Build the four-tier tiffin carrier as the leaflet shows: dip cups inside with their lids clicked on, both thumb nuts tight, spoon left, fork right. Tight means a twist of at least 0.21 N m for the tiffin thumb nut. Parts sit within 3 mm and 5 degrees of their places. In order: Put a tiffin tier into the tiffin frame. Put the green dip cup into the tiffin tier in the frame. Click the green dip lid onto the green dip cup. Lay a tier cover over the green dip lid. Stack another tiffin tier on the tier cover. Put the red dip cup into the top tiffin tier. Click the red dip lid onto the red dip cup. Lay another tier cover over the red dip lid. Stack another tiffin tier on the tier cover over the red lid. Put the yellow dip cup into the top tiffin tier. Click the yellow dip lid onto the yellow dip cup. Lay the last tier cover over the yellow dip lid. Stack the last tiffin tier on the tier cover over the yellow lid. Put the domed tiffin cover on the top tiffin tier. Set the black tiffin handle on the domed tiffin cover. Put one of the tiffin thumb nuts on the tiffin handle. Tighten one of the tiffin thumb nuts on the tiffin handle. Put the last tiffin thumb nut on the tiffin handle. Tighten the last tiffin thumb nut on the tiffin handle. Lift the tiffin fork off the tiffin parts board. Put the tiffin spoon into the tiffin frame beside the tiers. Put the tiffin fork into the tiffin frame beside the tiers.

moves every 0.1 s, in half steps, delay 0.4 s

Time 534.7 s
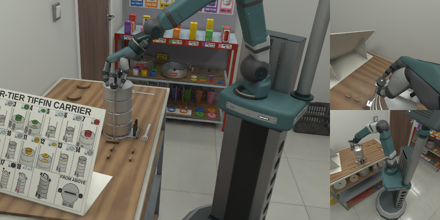C527 R458618535493594465402500520018t515523624i515570626m506543575e566528568

R503444517498506502500m500500499
R507440534495512505500
R511448555490520508500
R515464575488526510500
R517482583486530509500
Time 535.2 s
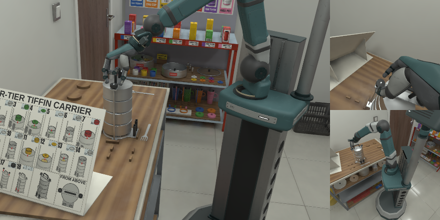C527 R458613535492593465402500521020t515523624i515571626m506543576e569527569

R519492584484532507500
R520500580482532506500
R521508576482532508500
R519516572482532508500
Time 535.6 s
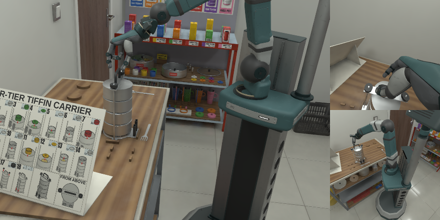C527 R460603547481590460407496536020t515523624i515571626m506543575e579525573

R520524568480532506500
R520534561480530506500
R520546558480530506500
R518566551478530508500
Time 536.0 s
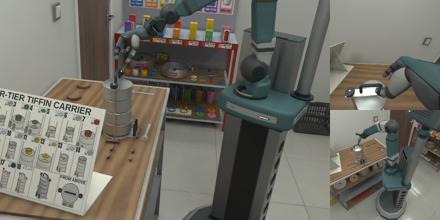C527 R463603560468584455416497554020t515523624i515571626m506543575e585524574

R515584544478528509500
R511598533481522510500
R508606522485518511500
R503610513487512512500
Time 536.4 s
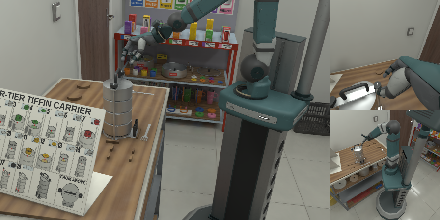C527 R466609572454575452430503571020t515523624i515571626m506543575e587524574

R500610508490508510500
R497604503494506511500
R494594499496502509500
R486570487498498508500
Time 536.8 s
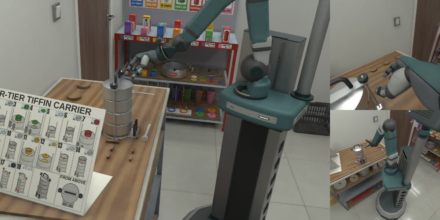C527 R468628579441564451442509581020t515523624i515571626m506543575e573526576

R480542479499496504500
R479526473500494502500
R479518473500494500500
R485512483
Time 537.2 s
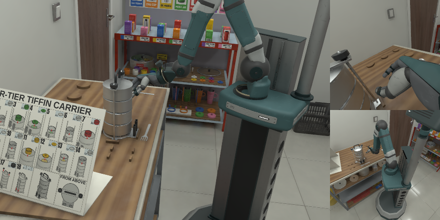C527 R467649579435557450445509583020t515523624i515571626m506543575e547536579

R493504492500498500500
hold
hold
hold
